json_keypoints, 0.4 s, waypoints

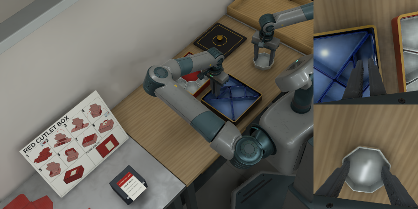R 521 -310 902, 0 0 -100, 94 33 0, 71. L 512 19 919, 0 0 -100, 99 16 0, 12. Base. Camera -387 722 2419, 55 -23 -80, -56 -81 -15
{"right": {"points": [520.9, -310.9, 1022.2, 477.5, -325.5, 902.2, 563.8, -295.4, 902.2]}, "left": {"points": [511.8, 18.9, 1039.5, 527.9, 21.3, 919.5, 496.7, 16.3, 919.4]}, "base": [0.0, 0.0, 0.000]}

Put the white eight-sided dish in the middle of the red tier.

{"right": {"points": [520.5, -310.5, 1047.0, 474.7, -325.9, 927.1, 565.8, -294.2, 927.0]}, "left": {"points": [508.9, 29.1, 1098.7, 535.0, 24.0, 978.7, 483.4, 34.0, 978.6]}}
